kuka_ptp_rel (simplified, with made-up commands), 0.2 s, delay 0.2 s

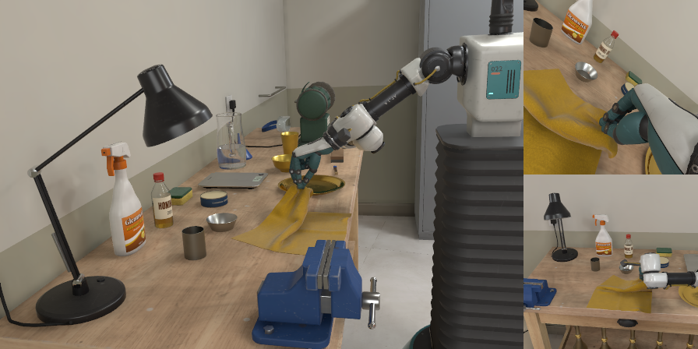R joints -4 55 115 4 -108 96, 354 -558 979, 5 -23 -97, 3 -97 23, 0, tips 16 42 124, 24 47 125, 7 49 126, -10 43 56, -22 42 51. Torso joints 369. Camera 1642 -343 1362, -94 -24 -26, -23 97 -6

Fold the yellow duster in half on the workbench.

PTP_REL {A1 2.35, A2 -10.59, A3 -2.77, A4 -13.06, A5 1.44, A6 -5.85}
